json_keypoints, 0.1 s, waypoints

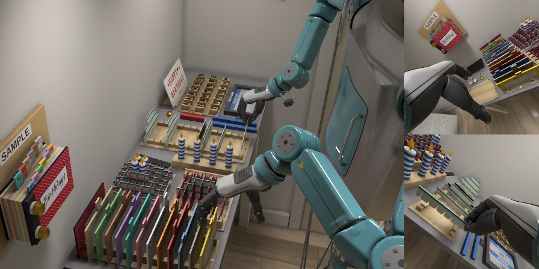R 292 -426 76, 14 -3 -99, 96 -22 14, 0, tips 15 41 125, 24 53 126, 6 54 125. L 390 230 267, 0 0 -100, -100 0 0, 96, tips 15 12 123, 21 -106 124, 4 -106 125. Base. Camera 480 1007 1016, -2 -82 -57, -100 0 3
{"right": {"points": [275.7, -422.3, 194.5, 282.2, -424.0, 74.2, 301.5, -428.5, 77.0], "thumb": [15.0, 41.2, 124.5], "index": [23.9, 53.0, 125.8], "middle": [5.8, 53.8, 125.2]}, "left": {"points": [390.4, 229.9, 386.6, 332.4, 229.9, 266.6, 448.4, 230.0, 266.6], "thumb": [15.2, 12.0, 123.1], "index": [21.2, -105.7, 124.2], "middle": [4.1, -106.2, 125.3]}, "base": [0.0, 0.0, 0.000]}

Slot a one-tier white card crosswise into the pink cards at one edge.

{"right": {"points": [286.9, -409.1, 267.5, 293.2, -410.1, 147.2, 313.0, -410.3, 149.9], "thumb": [16.1, 51.2, 121.3], "index": [22.5, 47.6, 123.8], "middle": [5.5, 49.3, 123.3]}, "base": [0.1, 0.6, 0.000]}
